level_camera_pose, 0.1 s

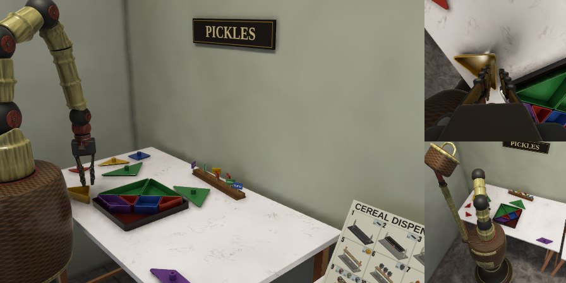R -529 680 1589, 0 100 0, 96 0 26, 20. Base. Camera 757, 0 31 95, 100 1 0
R368670647500600500596500526020 B500500500

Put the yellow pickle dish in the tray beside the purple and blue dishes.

R368671647
